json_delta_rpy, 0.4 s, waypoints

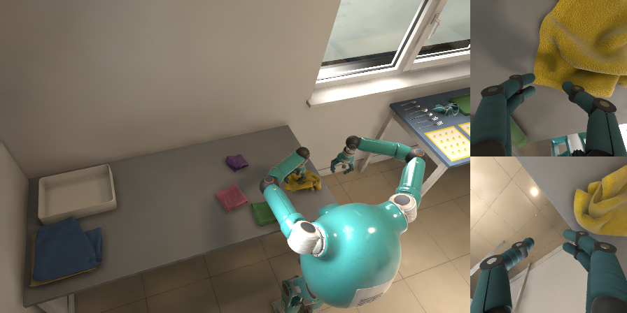R 439 -263 134, -1 -1 -100, 60 80 -2, 45, tips 0 -32 145, 12 31 147, -12 30 147. L 494 -11 63, 1 1 -100, -38 -93 -2, 42, tips 0 30 145, 12 -29 147, -12 -29 146. Base. Camera -434 759 1567, 60 -26 -76, -32 -95 7

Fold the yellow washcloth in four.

{"right": {"position": {"x": 0.0, "y": 0.2, "z": 0.1}, "thumb": {"thumb_x": 0.0, "thumb_y": -0.1, "thumb_z": -0.2}, "index": {"index_x": 0.0, "index_y": -0.1, "index_z": 0.1}, "middle": {"middle_x": 0.0, "middle_y": -0.1, "middle_z": 0.2}}, "left": {"position": {"x": -3.3, "y": -4.7, "z": -42.4}, "rotation": {"roll": 1.1, "pitch": -0.6, "yaw": -1.9}, "thumb": {"thumb_x": 0.0, "thumb_y": -0.6, "thumb_z": 0.3}, "index": {"index_x": 0.0, "index_y": -0.2, "index_z": 0.2}, "middle": {"middle_x": 0.0, "middle_y": -0.1, "middle_z": 0.4}}, "base": {"forward": -0.1, "left": 0.2, "turn_left": 0.0}}
